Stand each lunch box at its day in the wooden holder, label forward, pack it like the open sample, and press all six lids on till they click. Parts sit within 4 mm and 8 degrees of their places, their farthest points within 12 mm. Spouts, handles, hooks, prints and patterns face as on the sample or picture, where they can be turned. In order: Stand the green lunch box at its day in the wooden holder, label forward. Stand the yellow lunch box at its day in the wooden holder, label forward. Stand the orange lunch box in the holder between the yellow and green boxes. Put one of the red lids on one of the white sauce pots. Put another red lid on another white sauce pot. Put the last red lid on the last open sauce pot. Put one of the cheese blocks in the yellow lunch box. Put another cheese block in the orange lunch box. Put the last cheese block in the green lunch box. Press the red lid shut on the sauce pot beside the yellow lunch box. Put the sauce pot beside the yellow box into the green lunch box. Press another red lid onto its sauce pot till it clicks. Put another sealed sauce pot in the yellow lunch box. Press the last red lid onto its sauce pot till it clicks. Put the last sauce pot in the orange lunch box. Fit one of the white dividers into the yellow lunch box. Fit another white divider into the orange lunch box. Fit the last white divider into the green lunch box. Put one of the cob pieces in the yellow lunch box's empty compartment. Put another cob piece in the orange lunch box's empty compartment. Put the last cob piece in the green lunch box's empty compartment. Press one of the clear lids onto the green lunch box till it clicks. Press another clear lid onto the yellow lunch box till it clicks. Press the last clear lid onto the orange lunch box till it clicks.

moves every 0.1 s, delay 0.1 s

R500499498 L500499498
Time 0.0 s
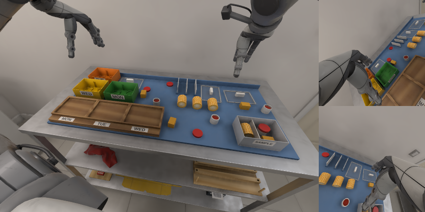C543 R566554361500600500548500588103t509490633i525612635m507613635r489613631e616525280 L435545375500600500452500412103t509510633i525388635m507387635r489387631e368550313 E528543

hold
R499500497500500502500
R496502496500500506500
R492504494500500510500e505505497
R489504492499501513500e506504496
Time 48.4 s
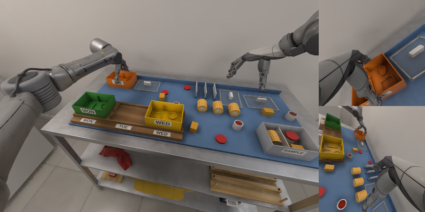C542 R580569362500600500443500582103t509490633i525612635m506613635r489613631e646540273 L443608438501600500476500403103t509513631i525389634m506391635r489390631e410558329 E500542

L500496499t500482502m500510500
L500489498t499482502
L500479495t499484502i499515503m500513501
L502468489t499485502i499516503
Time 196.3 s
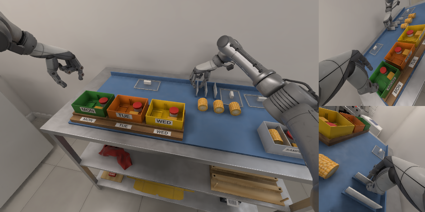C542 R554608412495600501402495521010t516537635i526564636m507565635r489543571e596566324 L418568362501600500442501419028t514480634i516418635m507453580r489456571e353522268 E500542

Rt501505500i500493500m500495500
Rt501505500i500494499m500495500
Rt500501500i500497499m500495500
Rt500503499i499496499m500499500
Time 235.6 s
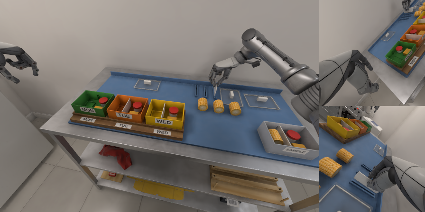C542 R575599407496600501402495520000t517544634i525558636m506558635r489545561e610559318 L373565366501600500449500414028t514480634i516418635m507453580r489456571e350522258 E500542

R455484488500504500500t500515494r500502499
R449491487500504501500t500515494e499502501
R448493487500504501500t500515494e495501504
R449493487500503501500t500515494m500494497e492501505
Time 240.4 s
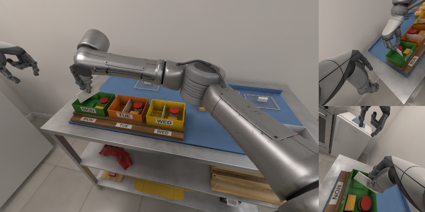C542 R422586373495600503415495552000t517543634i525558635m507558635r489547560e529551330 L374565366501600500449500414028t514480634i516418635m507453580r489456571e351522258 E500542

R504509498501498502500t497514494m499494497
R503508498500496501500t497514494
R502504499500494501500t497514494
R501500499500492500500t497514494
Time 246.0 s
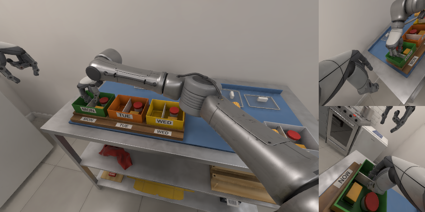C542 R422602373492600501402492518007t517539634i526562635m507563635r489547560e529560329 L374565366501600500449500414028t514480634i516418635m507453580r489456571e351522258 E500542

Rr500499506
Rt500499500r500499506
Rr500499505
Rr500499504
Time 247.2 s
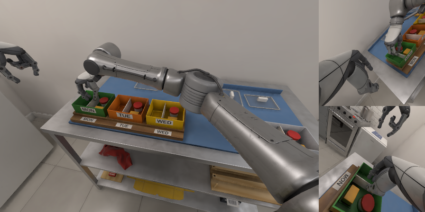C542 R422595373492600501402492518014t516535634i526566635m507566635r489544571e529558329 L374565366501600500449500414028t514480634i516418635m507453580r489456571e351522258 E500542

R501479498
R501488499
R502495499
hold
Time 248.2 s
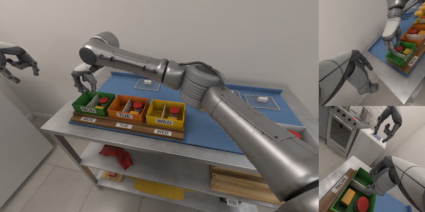C542 R422588373492600501402492518023t515528636i526576638m506559629r489544571e529553329 L374565366501600500449500414028t514480634i516418635m507453580r489456571e351522258 E500542

Rt496473496m501497469
Ri496510497m501499485
Rm500499494
Rm500500495
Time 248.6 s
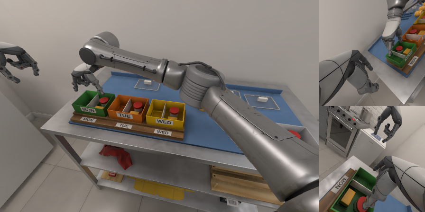C542 R422588373492600501402492518072t509491633i517611635m507547585r489544571e529553329 L374565366501600500449500414028t514480634i516418635m507453580r489456571e351522258 E500542

hold
R502498499t501505501i500495501
R506496499501501500500t501508501i499491501
R513494498501503500500t502510501i500489501
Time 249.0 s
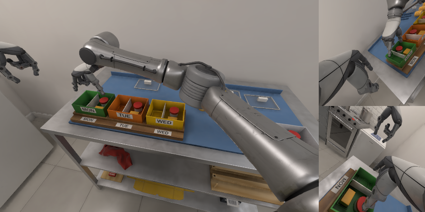C542 R422588373492600501402492518071t509491633i517610635m507547580r489544571e529553329 L374565366501600500449500414028t514480634i516418635m507453580r489456571e351522258 E500542

R526496499500508500500t502510500i500490500e528501507
R539499500499512500500t502510500i500490500e541502509
R549500499499514500500t499500500i500499500e549506508
R553501499499515499500t500508500i500491500m500500499r500500499
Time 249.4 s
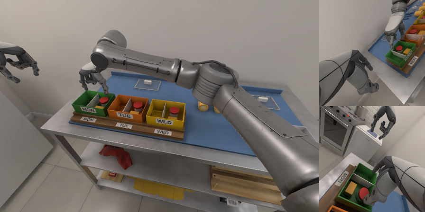C542 R433587373492600502405492529050t511505634i516596636m507547580r489544571e542553333 L374565366501600500449500414028t514480634i516418635m507453580r489456571e351522258 E500542

R554501499499516499500t500501500i500499500m500501500r500499500
R553501500499516499500t501503500i500497500
R554501500499516499500i500499500m500500501
R554501500499516498500t501512499i501486499m500500498r500501498
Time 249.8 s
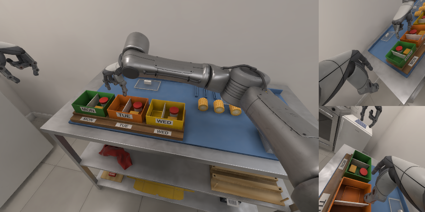C542 R455588373493600504414492551046t512508634i516592636m507547580r489543571e564556334 L374565366501600500449500414028t514480634i516418635m507453580r489456571e351522258 E500542

R554501500499516498500t500499500i500500499m500499500r500501500
R554501500499517499500t500499500i500503500
R554501500499517499500i499507500m500500501r500500501e540500489
R554501500499516499500
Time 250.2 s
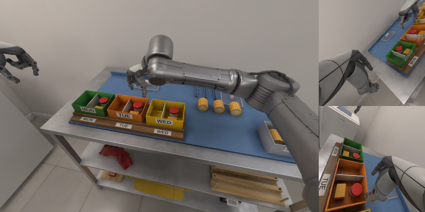C542 R478588373495600504429493570041t512510634i517589635m507547580r489544571e583559330 L374565366501600500449500414028t514480634i516418635m507453580r489456571e351522258 E500542

R554501500499516498500
R555501500498516498500
R554501501498516499500
R554501501499517499500
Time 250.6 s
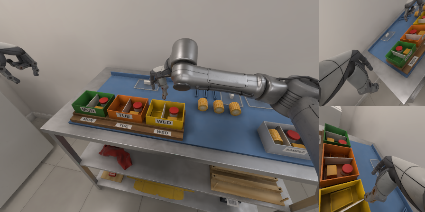C542 R501589374497600504448495585042t512510634i516591635m507547580r489544571e600559324 L374565366501600500449500414028t514480634i516418635m507453580r489456571e351523258 E500542

R555501500499517499500
R555501500499516499500
R554501500499516499500e530494479
R554501501498517499500
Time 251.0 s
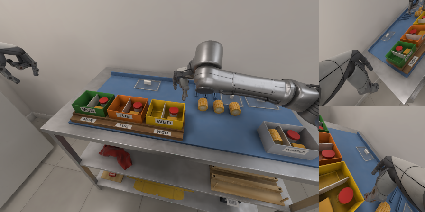C542 R524590374498600503471496596042t512510634i516591635m507547580r489544571e615560315 L374565366501600500449500414028t514480634i516418635m507453580r489456571e351523258 E500542

R554501501498516500500
R554501500499516500500
R554501500499516499500
R553501500499516499500
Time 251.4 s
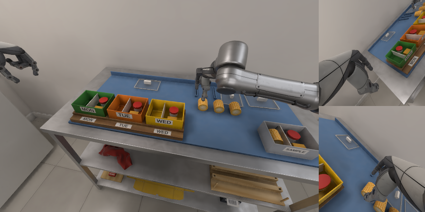C542 R547591374498600502495498600042t512510634i516591635m507547580r489544571e627557304 L374565366501600500449500414028t514480634i516418635m507453580r489456571e351522258 E500542

R545502500499516499500
R535505500499515499500e509497489
R526513500499510499500e507500491
R520519499
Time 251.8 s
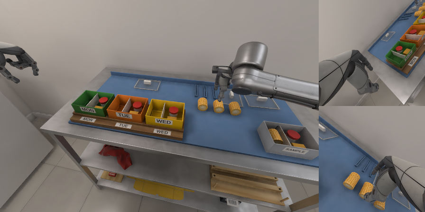C542 R566592375499600500518500598042t512510634i516591635m507547580r489544571e634555296 L373565366501600500449500414028t514480634i516418635m507453580r489456571e350523258 E500542

R512519499
R505515499
R501508499
hold
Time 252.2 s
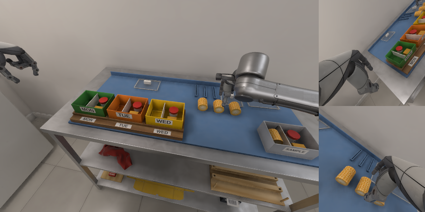C542 R572600375500600500522500598042t512510634i516591635m507547580r489544571e636558293 L373565366501600500449500414028t514480634i516418635m507453580r489456571e350523258 E500542

hold
hold
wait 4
R500500500
hold
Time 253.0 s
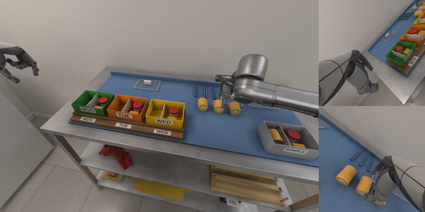C542 R572601375500600500521500598042t512510634i516591635m507547580r489544571e636558293 L373565366501600500449500414028t514480634i516418635m507453580r489456571e351523258 E500542

hold
hold
R500504498
R499510497501499501500
R500512498
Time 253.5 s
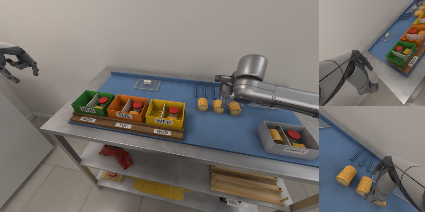C542 R572602375500600500521500598042t512510634i516591635m507547580r489544571e636559293 L373565366501600500449500414028t514480634i516418635m507453580r489456571e351523258 E500542

R501510499
R500507499
R500505499
hold
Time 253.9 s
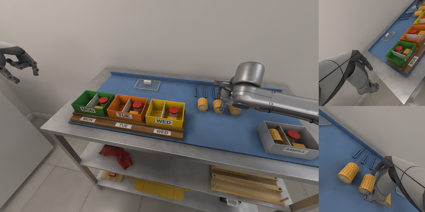C542 R571606374499600500521500598042t512510634i516591635m507547580r489544571e636562292 L373565366501600500449500414028t514480634i516418635m507453580r489456571e350523258 E500542

hold
Rt500501500i500498500
Rt501505500i500494500
Rt501508500i500491500
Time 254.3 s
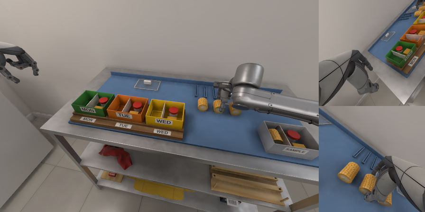C542 R571607374499600501521500598041t512511634i516590635m507547580r489544571e636562292 L373565366501600500449500414028t514480634i516418635m507453580r489456571e351523258 E500542

Rt501509500i500495500
Rt501508500i500495500
Rt499496500i500499500
Rt499499500i501494500m500500499r500500499
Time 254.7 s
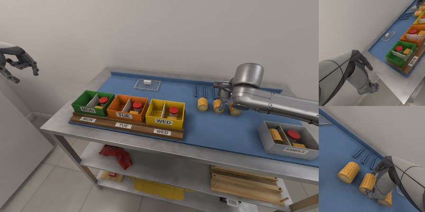C542 R571607374499600501521500598031t513518634i516584635m507547580r489544571e636562292 L373565366501600500449500414028t514480634i516418635m507453580r489456571e351523258 E500542

Rt499504499i501491499m500500496r500500497
Rt500506499r500500497
Rt501509499i501491499m500500497r500500497
Rt501509499m500500497r500500497
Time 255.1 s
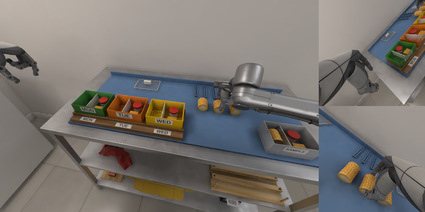C542 R572607374499600501521500598031t513516634i517580635m507547576r489544568e636562292 L373565366501600500449500414028t514480634i516418635m507453580r489456571e351523258 E500542

Rt500509499m500500497r500500497
Rt500509499i500492499m500500497r500500497
Rt500509499m500500497r500501497
R501498499
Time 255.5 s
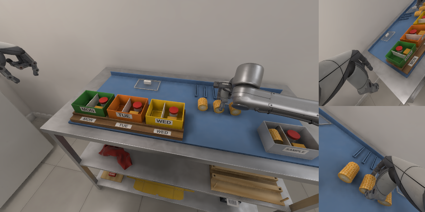C542 R571607374499600501521500598030t513517634i516579635m507547573r489544564e636562292 L373565366501600500449500414028t514480634i516418635m507453580r489456571e351523258 E500542

R501491499t501509499m500500497r500501497
R500482499
R496470498t500508499m500501497r500501498
R490462497
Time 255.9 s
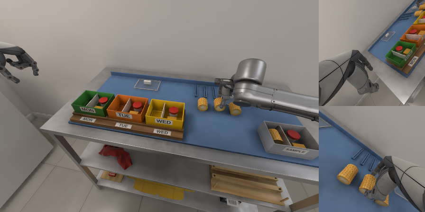C542 R571602374499600501521500598029t513517634i516579635m507547569r489545561e636560292 L373565366501600500449500414028t514480634i516418635m507453580r489456571e350523258 E500542

R478460494t500508499r500501499
R465465491t500508499e480486526
R455476489t500508499e474491531
R449487488t500508499e467498535
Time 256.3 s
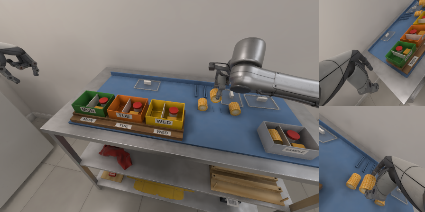C542 R560587372499600501521499598030t513517634i516579635m507548568r489546560e632555299 L373566366501600500449500414028t514480634i516418635m507453580r489456571e350523258 E500542

R447493487t500508499e465502534
R447494487t500508499e461498534
R447495486499499500500t500508499e461488531 Le501500503
R447494486t500508499e460476528 Le501498503
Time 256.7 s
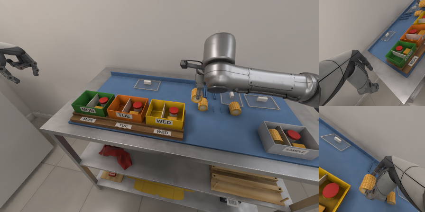C542 R536584366500600501521500598030t513517634i516579635m507548568r489546560e618553313 L373565366501600500449500414028t514480634i516418635m507453580r489456571e351522258 E500542

R448494486t500508499e459465524
R448495486t500508499e455467522
R450494487t500508499e455468518
R452496488t499508499e455475515
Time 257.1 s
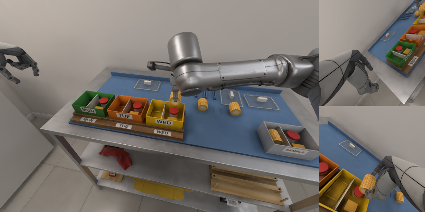C542 R513583361500600500520500598030t513517634i516579635m507548568r489546560e600541324 L374566366501600500449500414028t514480634i516418635m507453580r489456571e351522258 E500542

R460499489t499508499e460477510
R469503492500499500500t499508499e468484507
R482507494t499508499
R493510497t499508499
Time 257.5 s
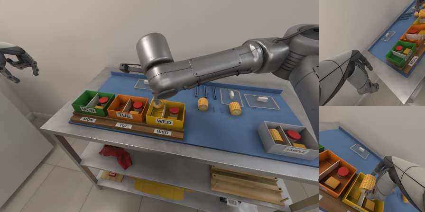C542 R497583357501600500519500598030t513517634i516579635m507548568r489546560e583530329 L374565366501600500449500414028t514480634i516418635m507453580r489456571e351522258 E500542

R500507499t499508499
R501502499t499508499
Rt499508499
Rt499508499
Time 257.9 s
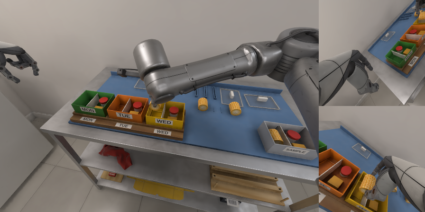C542 R496586357500600500519500598030t513517634i516579635m507548568r489546560e581532330 L374565366501600500449500414028t514480634i516418635m507453580r489456571e351522258 E500542

Rt499508499
Rt499508499
Rt499508499
Rt499508499i501491498
Rt499508499
Rt499508499
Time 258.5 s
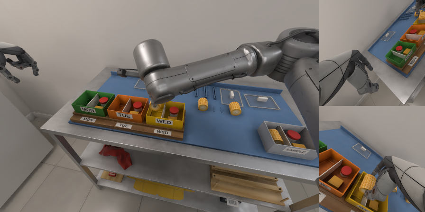C542 R496586357500600500519500598030t513517634i516579635m507548568r489546560e581532330 L374565366501600500449500414028t514480634i516418635m507453580r489456571e351522258 E500542

R501503499t499509499i501492499
R501510500t499509499
R501517500t499509499
R501520500t499509499
